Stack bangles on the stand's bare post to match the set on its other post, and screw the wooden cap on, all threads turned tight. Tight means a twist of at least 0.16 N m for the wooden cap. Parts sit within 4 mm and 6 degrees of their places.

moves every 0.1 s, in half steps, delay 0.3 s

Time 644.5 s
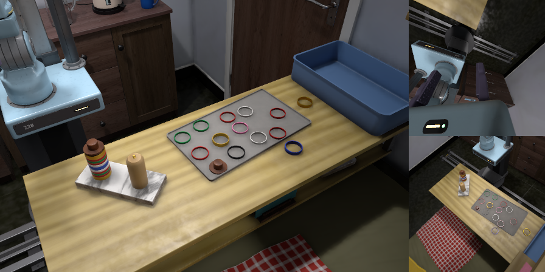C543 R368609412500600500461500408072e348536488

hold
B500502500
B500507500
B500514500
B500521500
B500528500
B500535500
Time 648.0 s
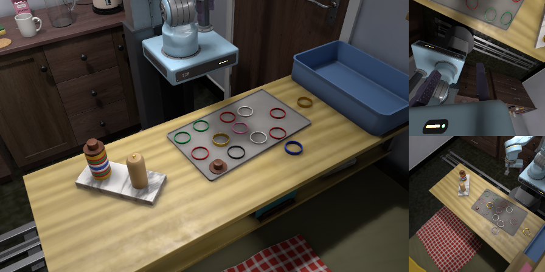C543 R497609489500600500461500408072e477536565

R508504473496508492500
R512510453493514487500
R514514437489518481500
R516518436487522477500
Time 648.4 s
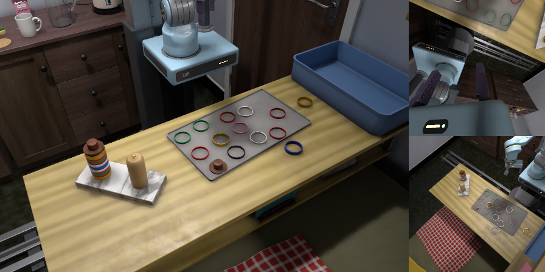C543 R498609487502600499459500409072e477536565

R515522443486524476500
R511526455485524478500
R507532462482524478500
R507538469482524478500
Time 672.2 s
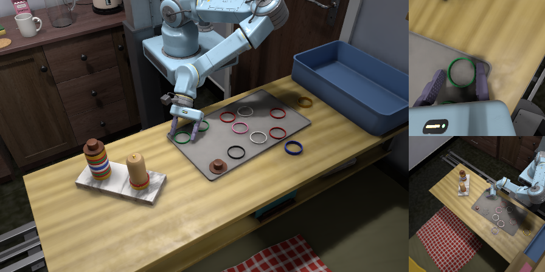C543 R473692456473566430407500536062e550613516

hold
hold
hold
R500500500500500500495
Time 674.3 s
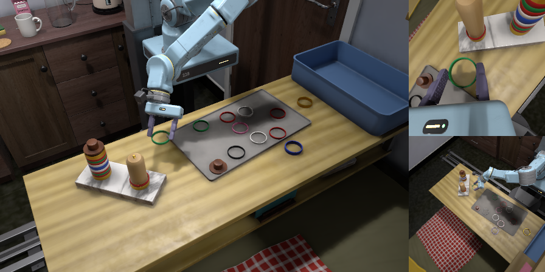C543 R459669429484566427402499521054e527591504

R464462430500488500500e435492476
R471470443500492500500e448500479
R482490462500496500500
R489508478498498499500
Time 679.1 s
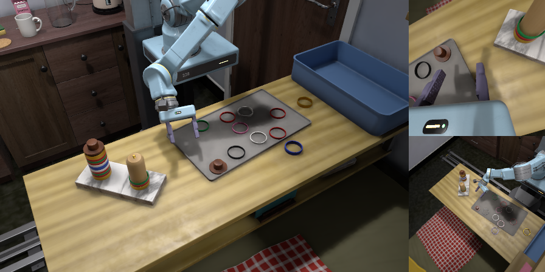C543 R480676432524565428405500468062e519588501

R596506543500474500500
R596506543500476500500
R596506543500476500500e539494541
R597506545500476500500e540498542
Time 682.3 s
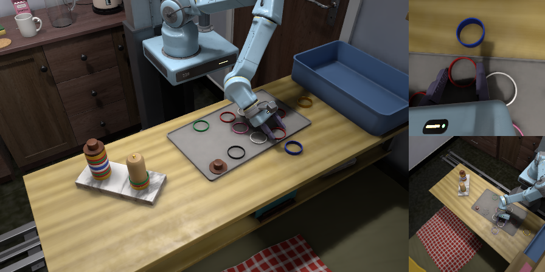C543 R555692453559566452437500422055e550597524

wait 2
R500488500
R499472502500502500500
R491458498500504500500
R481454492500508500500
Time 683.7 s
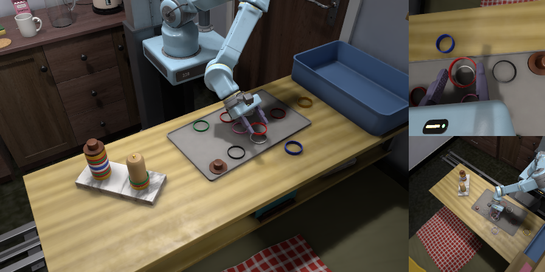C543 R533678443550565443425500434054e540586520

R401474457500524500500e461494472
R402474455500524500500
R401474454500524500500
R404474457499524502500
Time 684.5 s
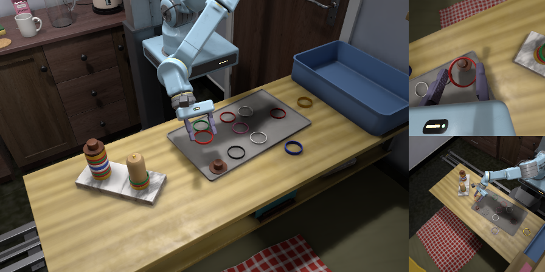C543 R490666423527565429406500465054e522583506

R402474455500520500500
R406474458500520500500
R412476460500518500500
R422480463500514500500
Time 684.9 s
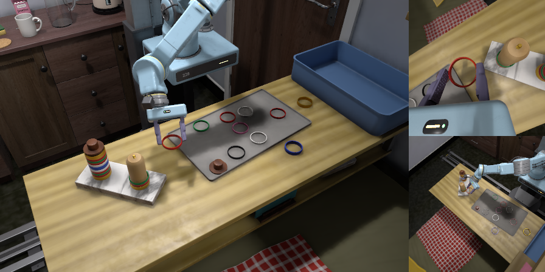C543 R466660412513566426401500483054e509584498

R442496474499510502500
R464510484499506502500
R483516492
R495516496e502518491
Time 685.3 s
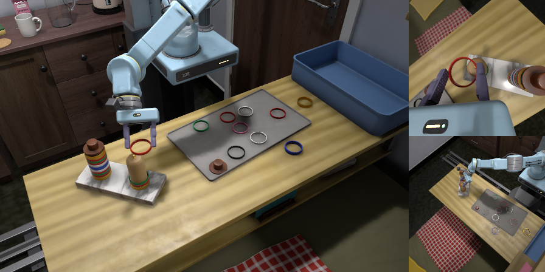C543 R450656405505566425400500493054e501586494

R500512500
hold
hold
R502502501
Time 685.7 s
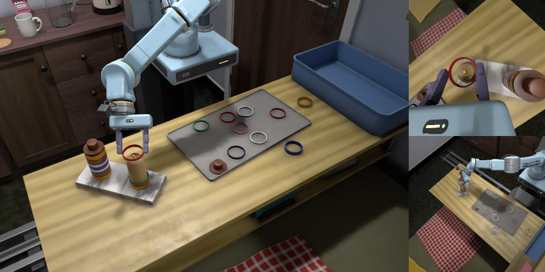C543 R447660403504565424400500495054e499590491

hold
hold
R500508500
R500518500
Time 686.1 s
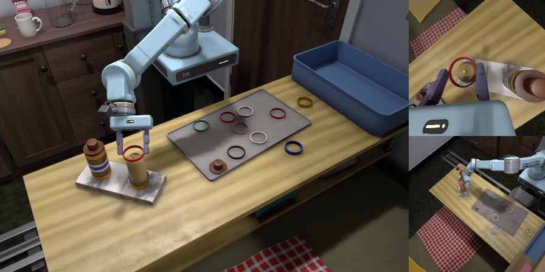C543 R447660403504565424400500495054e499590491

R498524499
R500526500
R500532500
R500540500
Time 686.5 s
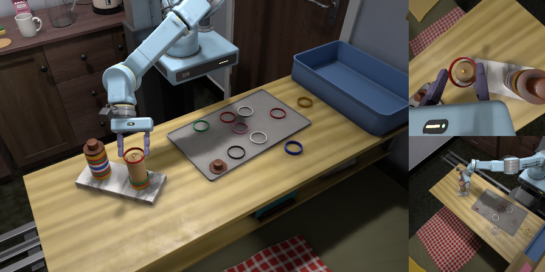C543 R447663403504565424400500495054e499592490

R500550500
R500554500
R500550500
R500542500
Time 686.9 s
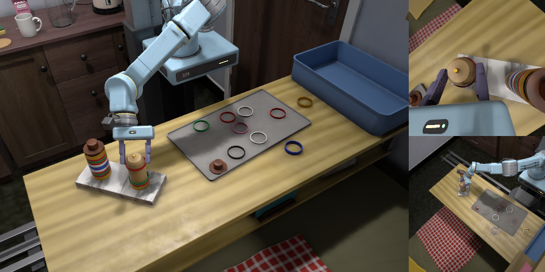C543 R447670403504565424400500495054e499596488

R500526500e505522494
R500510500e505514497
hold
R500500500
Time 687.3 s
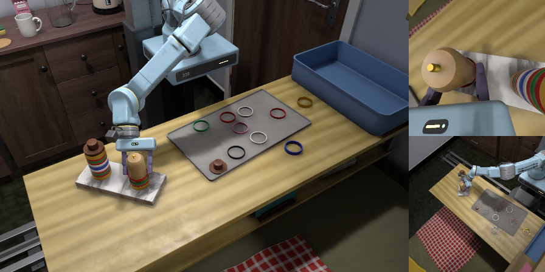C543 R447680403504565424400500495054e499603485

hold
hold
R500500500500500500510
R500500500500500500508
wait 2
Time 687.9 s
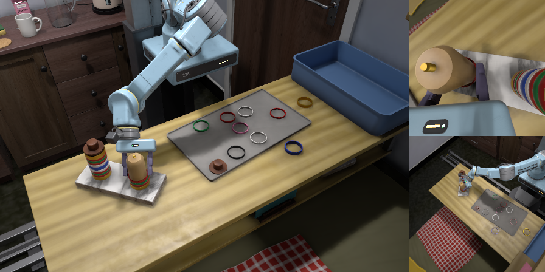C543 R447681403504565424400500495054e499605485

hold
hold
R497494508
R496488517
R497474536503496500500
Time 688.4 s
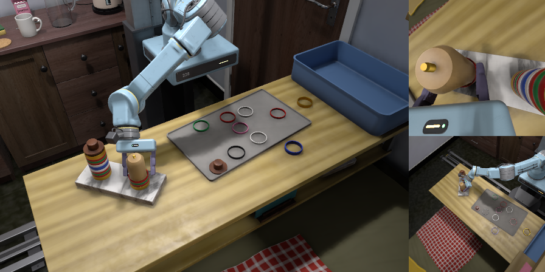C543 R447681403504565424400500495062e499605485

R500464551503494500500
R512464558502492501500
R533474557502490501500
R558488552504488501500
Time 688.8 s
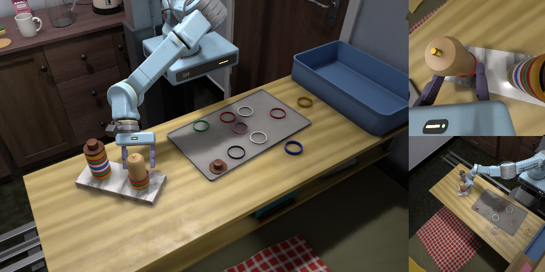C543 R446677409505566425400500493062e500601486

R578500550504486501500e551474533
R592506548504486501500e561482536
R593508546504486501500
R592508545504486501500
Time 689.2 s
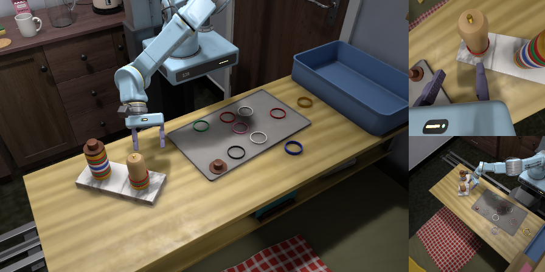C543 R455672421511568427401499485062e504591492

R593510546504486501500
R593508546504486501500
R593508546504484501500
R593508546504484501500e552490547
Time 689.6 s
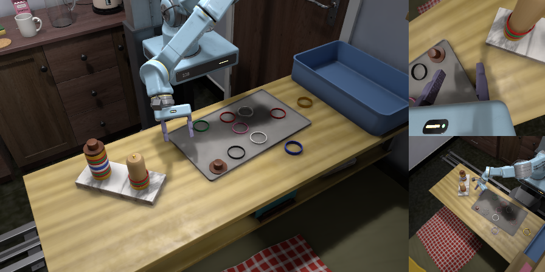C543 R476674432517570430403499475062e517586501

R595508548504486501500e554492551
R593508546504486501500e550492553
R593508546504486501500
R595508548504486501500
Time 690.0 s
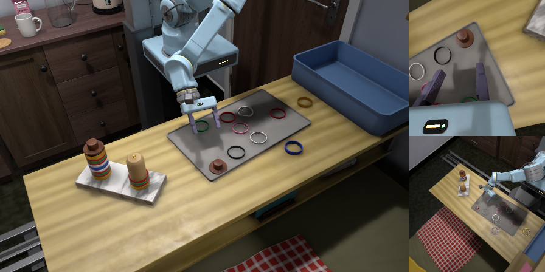C543 R496676442525572435407499464062e528583511

R593508546504488501500
R581510539504490501500
R572514532503492500500
R551520510
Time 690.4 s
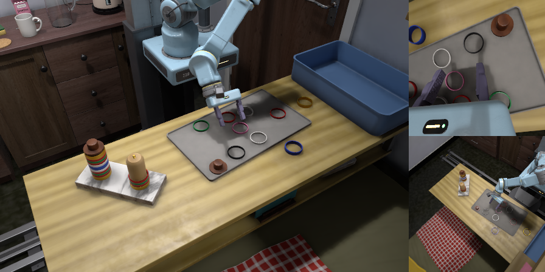C543 R517677453530574440411500454062e539581523

R536528493500498500500
R520524488
R510516490
R502506494
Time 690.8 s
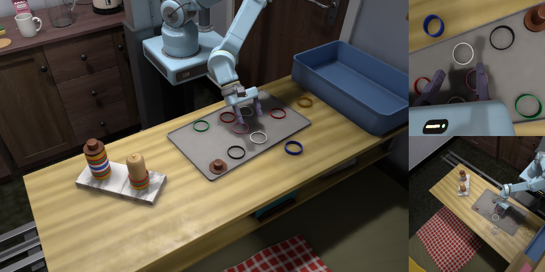C543 R531682457533575443413500450062e547584531

R501504496
hold
hold
hold
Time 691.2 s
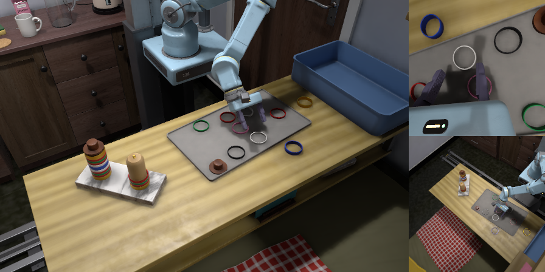C543 R532684455533575443413500450062e548587530

R503508492
R510518485
R513526480
R515528478
R512526479
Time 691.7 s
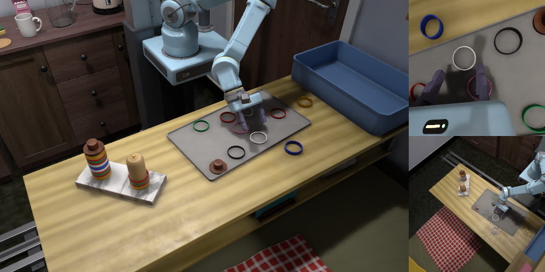C543 R533685455533575443413500450062e548588530

R508522483
R505512491
R502506497
R501502498
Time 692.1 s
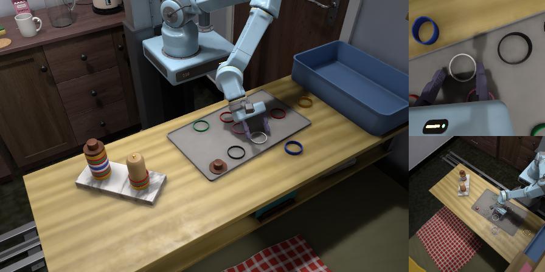C543 R536691450533575443413500450062e550595526

hold
R501500498500500500489
hold
R500500500
hold
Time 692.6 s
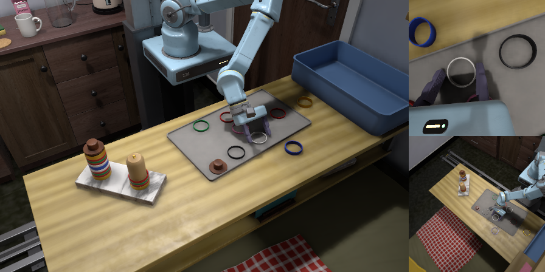C543 R536692449533575443413500450062e550596525

hold
hold
R497488498500500500495
R489474494500502500500
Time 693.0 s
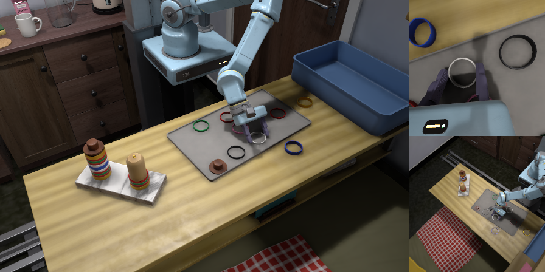C543 R536692449533575443413500450055e550596525

R470460486500506500500e480468497
R450450476500508500500e469462488
R431456465500510500500
R412462456500514500500
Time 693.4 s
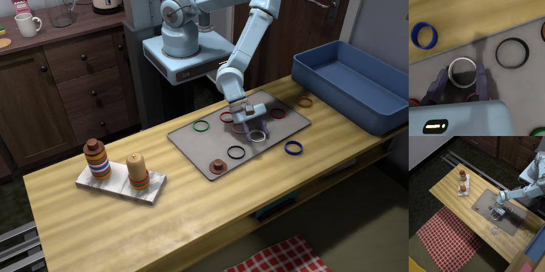C543 R535689448532575442413500451054e549593526

R408468452500514500500
R403468451500514500500
R407470454500514500500
R405468452500516500500
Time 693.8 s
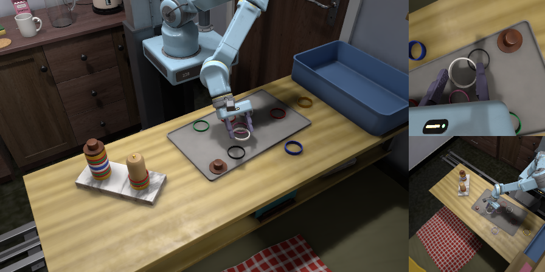C543 R519679440527575440409500459054e540586520

R407468454500516500500
R405466452500516500500e449496467
R405466452500516500500
R406468451500516500500
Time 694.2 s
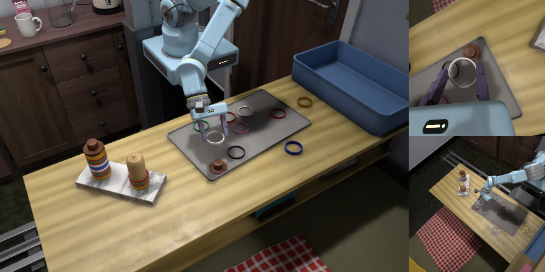C543 R498673429520575437405500469054e528582511

R408468452500516500500
R407468454500514500500
R408468455499514502500
R407468454499514502500e449514467
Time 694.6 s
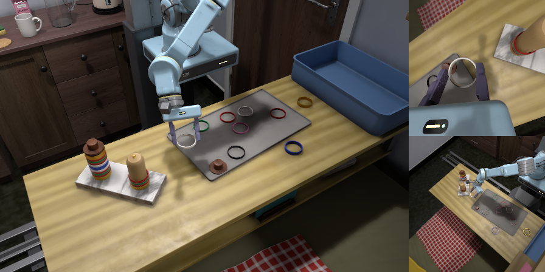C543 R475665417512575435402500482054e513582502

R417472457500510500500e452518470
R426478461500508500500
R446492472500506500500
R467506484500504500500
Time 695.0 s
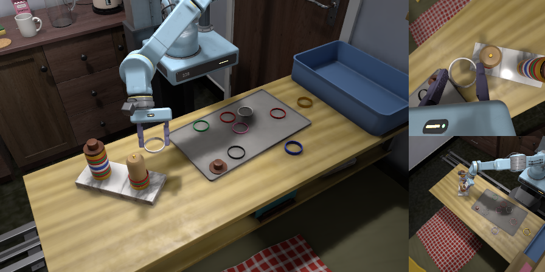C543 R458659408506575434400500491054e504583497

R483516492
R497516498
R502510501
R502506501
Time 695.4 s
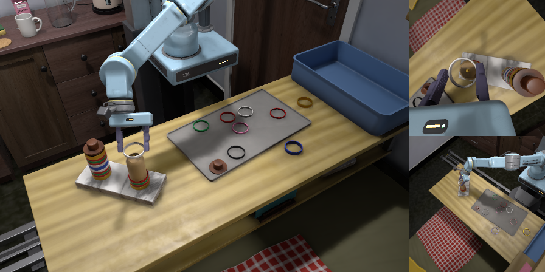C543 R447658403503576435400500495054e496587492

R500504500
hold
hold
hold
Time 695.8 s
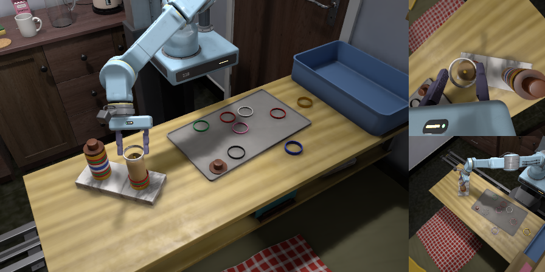C543 R447660403503575434400500495054e496588491

R500508500
R498516499
R498522499
R498524499
R500528500
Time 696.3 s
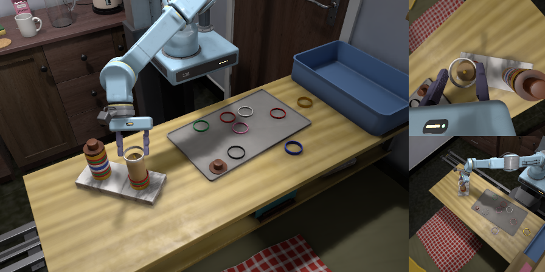C543 R447662403503575434400500495054e495589490

R499534502
R499546502
R500552500
R501548498e506534487
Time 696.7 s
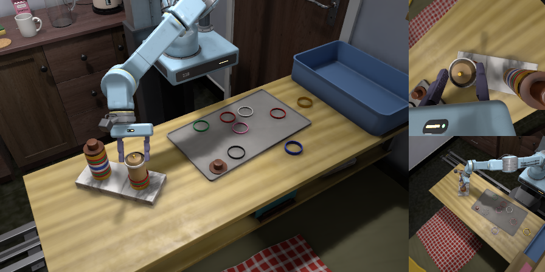C543 R447668403503575434400500495054e495593489

R500534500
R502522501
R500510500
hold
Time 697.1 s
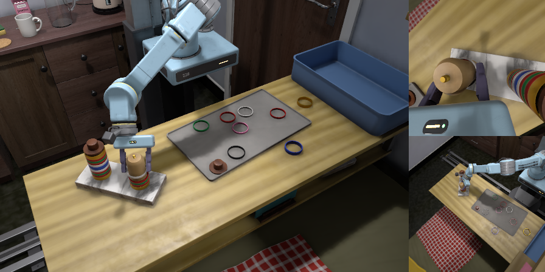C543 R447677403503576435400500495054e495598486

hold
hold
R500500500500500500510
R500500500500500500508
hold
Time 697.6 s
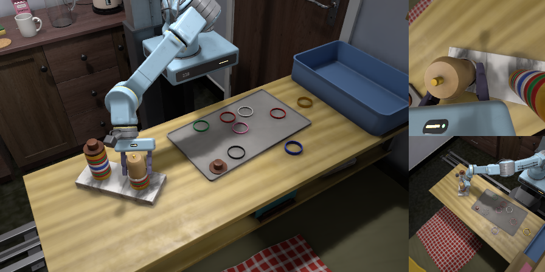C543 R447679403503575434400500495054e495600485

hold
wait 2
R497494508
R495484519
R496470537500496500500
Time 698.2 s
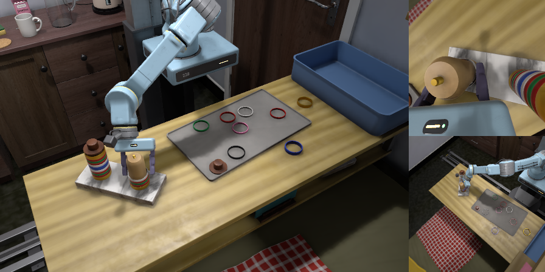C543 R447679403503575434400500495062e495600485

R503462554500492500500
R519466556500490500500
R540476550500490500500
R570492538500488500500
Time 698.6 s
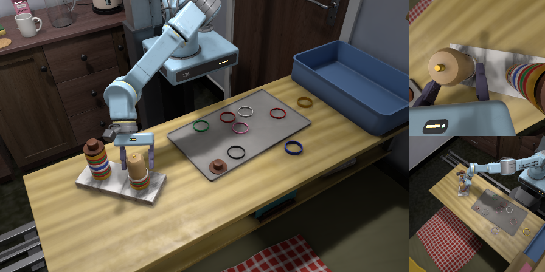C543 R446676407504575435400500494062e495595487

R592504532500486500500e556482529
R604510530500486500500e563490530
R607510529500486500500e561490533
R608510528501484498500e557490535
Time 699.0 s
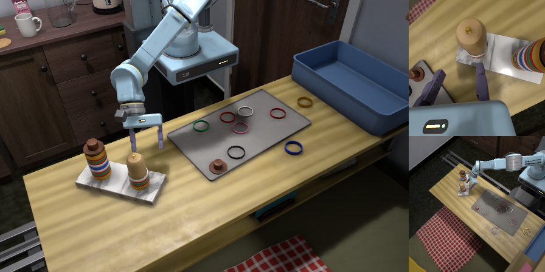C543 R455671418509575435401500486062e500585494

R606510528501484498500
R607512529500484500500
R610510529500482500500
R608510528500482500500
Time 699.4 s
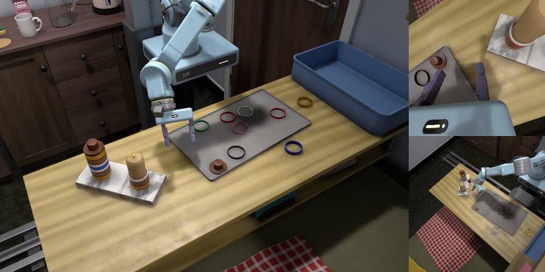C543 R478673424517575436403500475062e514583501

R606510528500484500500
R607510529500484500500e552504541
R609510530500484500500e552506541
R606510531500484500500e547506540
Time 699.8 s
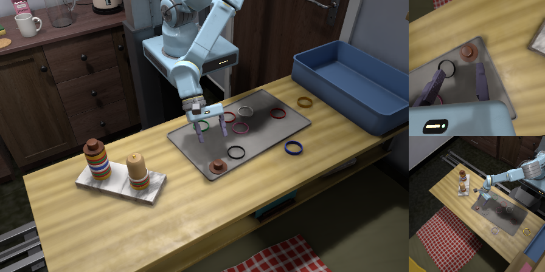C543 R504675432526575439408500461062e528582512

R607510529500484500500
R607510529500486500500
R607510529503488500500
R601510527501488498500
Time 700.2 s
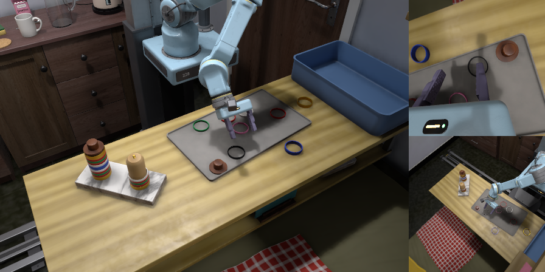C543 R525677438532575442413500451062e536582519

R591512521500490500500
R571522508500492500500
R551528494
R527526486
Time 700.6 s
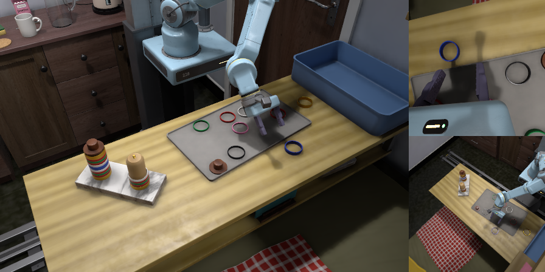C543 R548679444538575446418500443062e544584527

R513516490
R503510492
hold
hold
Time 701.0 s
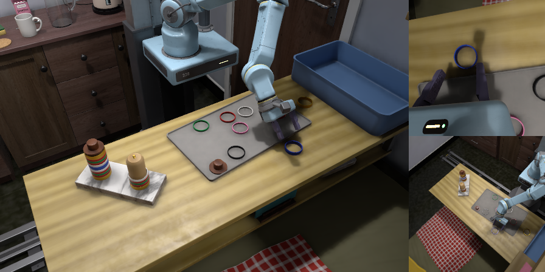C543 R560685444539576448420500440062e549589528

hold
R503510492
R506520487
R509526482
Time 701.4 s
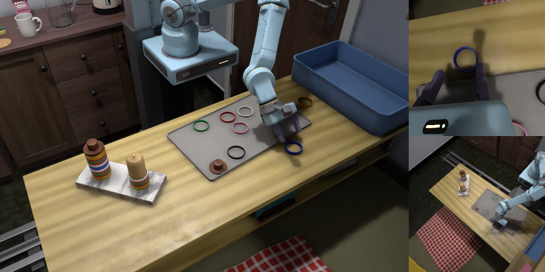C543 R560686443540575448420500440062e549591528

R511528480
R512526482
R510520487
R506510492
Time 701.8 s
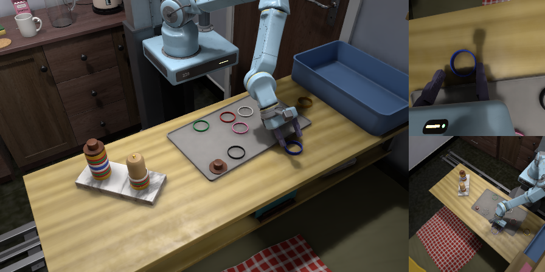C543 R561689440539576448420500440062e550595525

R502506494
Re506510502
hold
R502500501500500500489
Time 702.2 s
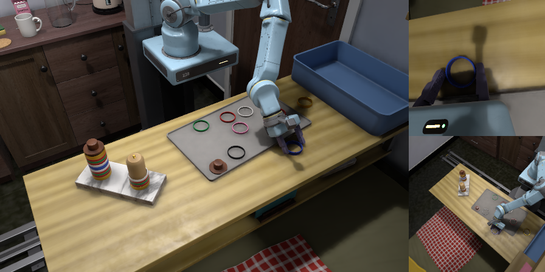C543 R564694438540575448420500440062e550599523

hold
hold
hold
hold
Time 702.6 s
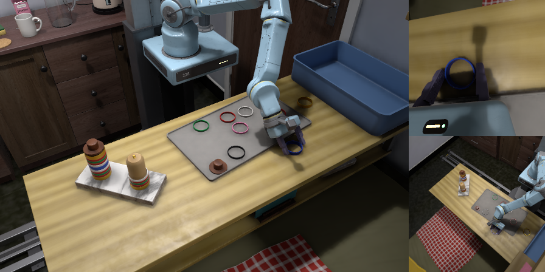C543 R564694437540575448420500440060e551600523

R500500500500500500495
hold
hold
R496488499
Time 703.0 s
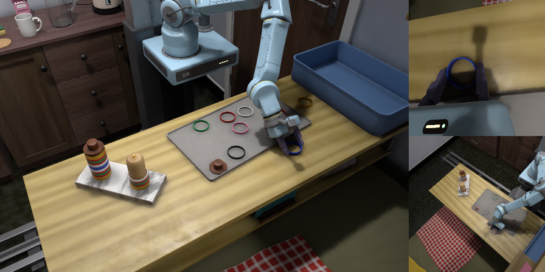C543 R564694437540575448420500440055e551600523

R490476497500502500500
R471460492500506500500
R450454486500508500500
R425458479500512500500
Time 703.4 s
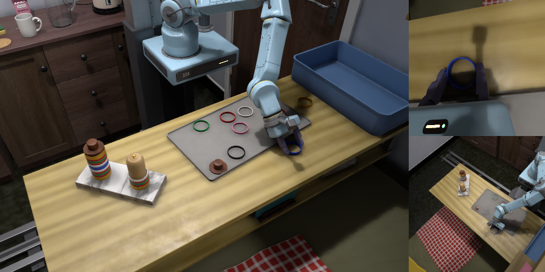C543 R563693437540575448420500440055e551600523

R409468473500512500500
R401474470500514500500
R401472470500514500500
R398472470502516501500
